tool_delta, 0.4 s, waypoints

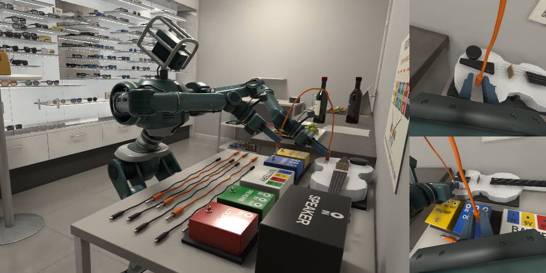R 262 218 987, 81 59 -6, -7 -1 -100, 12. L 477 279 1066, 76 50 -41, -47 -1 -88, 21. Base. Camera 1179, 1 22 98, 100 -4 0

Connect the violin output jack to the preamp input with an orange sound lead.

R529411542506507496488 L488445373474466522500 B500500500
